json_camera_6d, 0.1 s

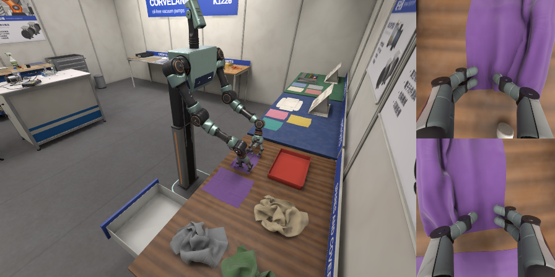R 263 207 1316, 28 65 71, 82 22 -53, 28, tips 0 -23 145, 12 22 146, -12 23 146. L 368 117 1449, -10 97 21, -86 -19 48, 26, tips 0 21 146, 12 -22 147, -12 -22 147. Base. Camera 1716, -2 -84 -55
{"right": {"position": [0.263, 0.207, 1.316], "rotation": [0.504, -0.724, 0.472, 0.818, 0.224, -0.529], "gripper": 0.028, "thumb": [0.000, -0.023, 0.145], "index": [0.012, 0.022, 0.146], "middle": [-0.012, 0.023, 0.146]}, "left": {"position": [0.368, 0.117, 1.449], "rotation": [-0.507, 0.134, -0.851, -0.856, -0.194, 0.479], "gripper": 0.026, "thumb": [0.000, 0.021, 0.146], "index": [0.012, -0.022, 0.147], "middle": [-0.012, -0.022, 0.147]}, "base": [0.000, 0.000, 0.000]}

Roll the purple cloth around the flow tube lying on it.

{"right": {"position": [0.262, 0.206, 1.317], "rotation": [0.501, -0.726, 0.472, 0.817, 0.218, -0.533], "gripper": 0.020, "thumb": [0.000, -0.018, 0.145], "index": [0.012, 0.018, 0.146], "middle": [-0.012, 0.019, 0.146]}, "left": {"position": [0.366, 0.117, 1.451], "rotation": [-0.510, 0.135, -0.850, -0.855, -0.187, 0.483], "gripper": 0.016, "thumb": [0.000, 0.015, 0.146], "index": [0.012, -0.017, 0.147], "middle": [-0.012, -0.017, 0.147]}, "base": [0.000, 0.000, 0.000]}
